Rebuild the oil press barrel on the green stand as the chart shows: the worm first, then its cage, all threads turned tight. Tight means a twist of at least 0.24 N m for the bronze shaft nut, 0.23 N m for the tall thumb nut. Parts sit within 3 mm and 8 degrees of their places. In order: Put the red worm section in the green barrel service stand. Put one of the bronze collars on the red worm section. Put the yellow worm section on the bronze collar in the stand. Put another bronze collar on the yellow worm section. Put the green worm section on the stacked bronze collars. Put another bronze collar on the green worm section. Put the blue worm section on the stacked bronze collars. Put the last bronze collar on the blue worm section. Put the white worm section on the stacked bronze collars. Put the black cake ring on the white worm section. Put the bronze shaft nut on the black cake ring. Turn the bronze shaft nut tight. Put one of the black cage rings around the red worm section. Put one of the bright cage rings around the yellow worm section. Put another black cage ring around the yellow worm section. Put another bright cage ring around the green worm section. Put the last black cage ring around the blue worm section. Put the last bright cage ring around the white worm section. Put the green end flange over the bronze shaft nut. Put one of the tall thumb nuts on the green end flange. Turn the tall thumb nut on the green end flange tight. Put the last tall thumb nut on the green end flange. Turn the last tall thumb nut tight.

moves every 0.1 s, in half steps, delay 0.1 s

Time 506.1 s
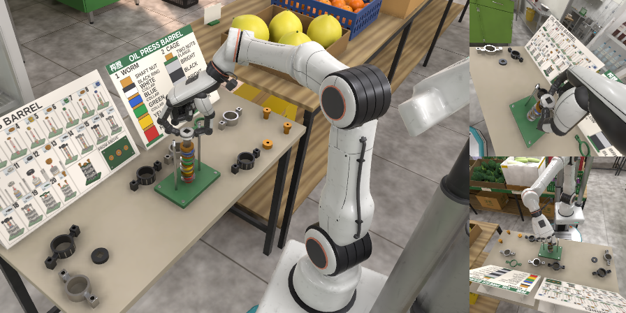C542 R477695482501599485400502503021t524538655i525596656m509563589r486561579l469560572e558606408

R502514499
R502512499
R501506497
hold
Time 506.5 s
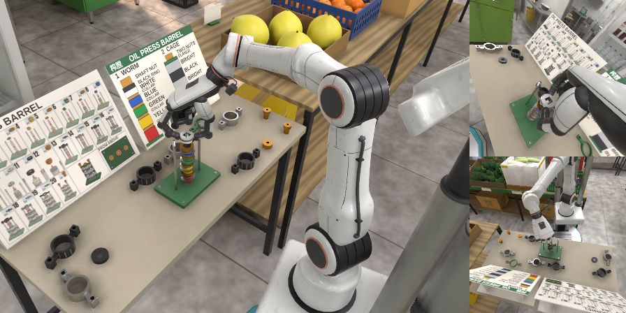C542 R477698482501599486400502503021t525538654i525596656m509564589r486561579l469560572e558606408

hold
R502510499
R502522499
R502524499
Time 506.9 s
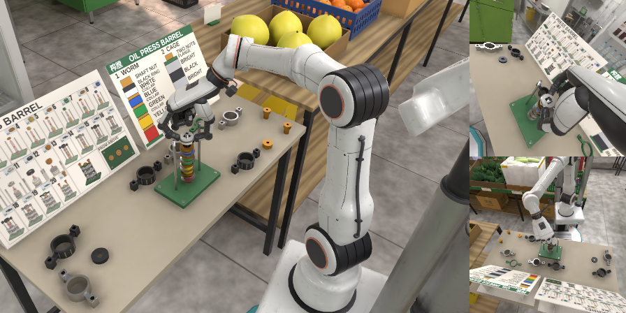C542 R477700482501599486400502503021t525538654i525596656m509564589r486561579l469560572e557606409

R501518497
hold
hold
hold
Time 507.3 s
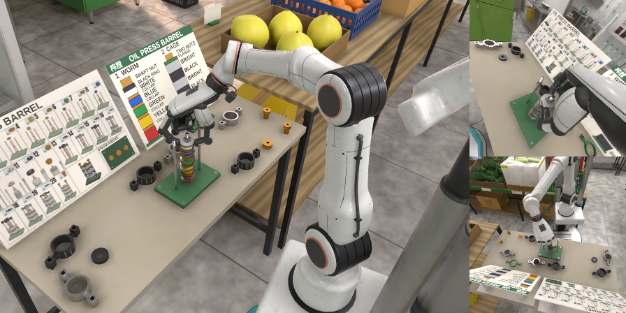C542 R477703482501599486400502503021t525538654i525596656m509564589r486561579l469560572e557607409

R502498499t501508497i501492497
Rt500499500i500499500
Ri500501500
Rt500499500i500501500
Rt500499500i500502500
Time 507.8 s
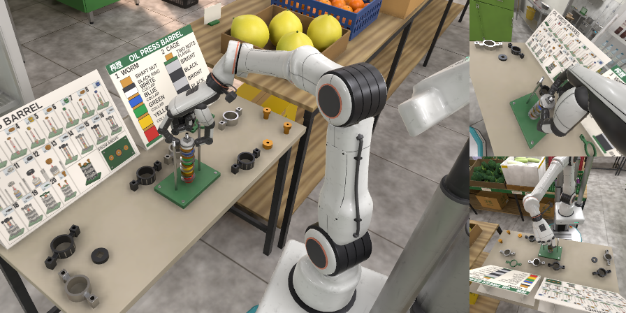C542 R477703482501599486400502503024t525536655i524598657m509564589r486561579l469560572e557606409

Rt500497501i500502500
Rt498495503i499505503m500498506r500500504l501497503
R499500498m500497510r500498505l500498504
Ri499502501m500498511r500497510l501497508
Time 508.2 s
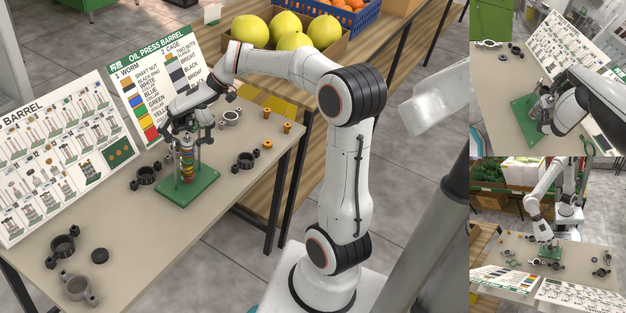C542 R477703482501599486400502503029t524532657i524602659m509563593r486560582l469558574e557606409

Ri499500500m500500509l500499505
R502486499m500501506r500500505
R502464499r500500503l500500502
R500442496r500500503l501500502
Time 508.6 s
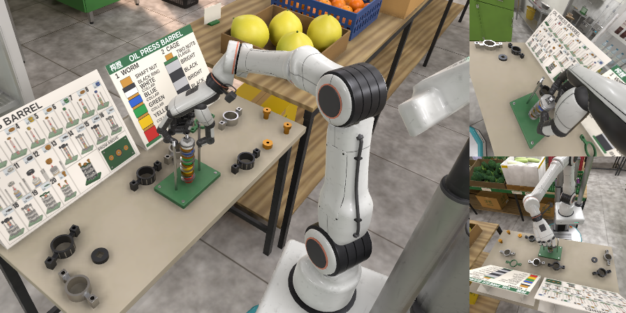C542 R477701482501599486400502503031t523530658i523603659m509562604r486558590l469556580e558606408

R495426489m500500501l501500502
R480438472500506500500r500500502l501500502
R464476446500520500500
R453510427500532500500l500499502
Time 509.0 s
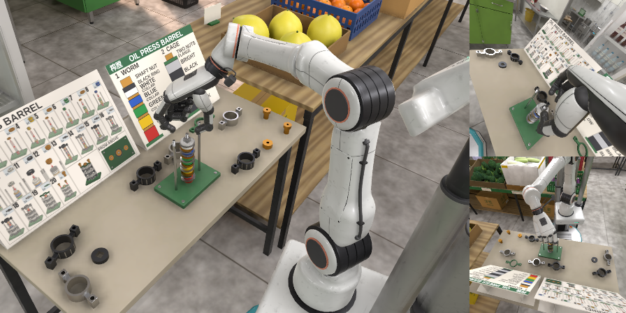C542 R475689479501599486400501505031t523530658i523603659m509562605r486558593l470556583e559605404

R448522421500536500500l500499501
R449526422501536502500
R449528422501536502500
R452528425503534501500
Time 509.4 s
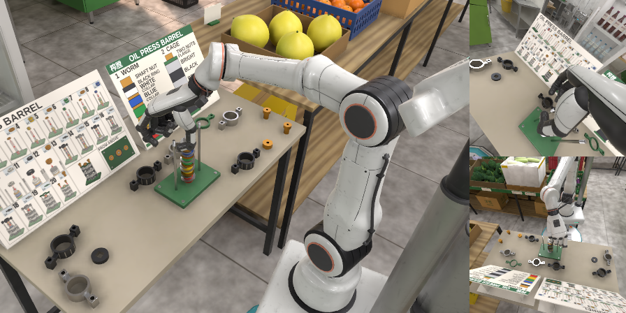C542 R462693462497599486406502533031t523530658i523603659m509562605r486557594l470555585e567604392

R458526433503530501500
R461522439501528502500
R463520444501526502500
R465518448501524502500
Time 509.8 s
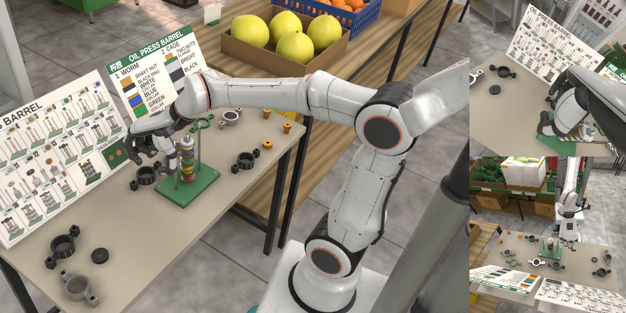C542 R452699448495599487416502553031t523530658i523603659m509562605r486557594l470555585e570604390

R465518448501524502500
R465520448501524502500
R467520447501524502500
R464520446501526502500
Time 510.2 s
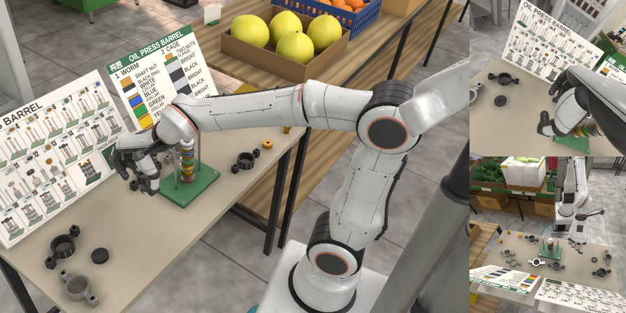C542 R444703437492599489426501568031t523530658i523603659m509562605r486557594l470555585e568604391

R460520442501528502500
R454524435501530502500
R453534432501534502500
R454544433498536501500
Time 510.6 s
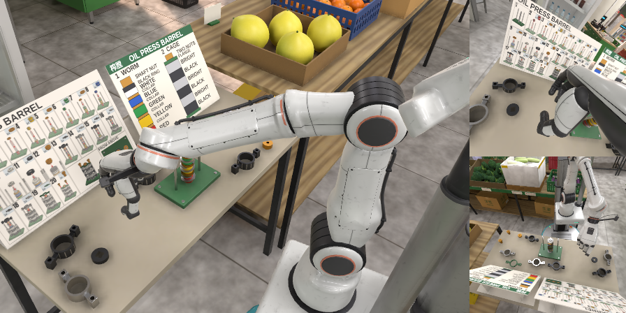C542 R435708424489599492443500582031t523530658i523603659m509562605r486557594l470555585e558605393

R459560440498536501500
R466574452500534500500
R479578468500532500500
R489574481498528501500
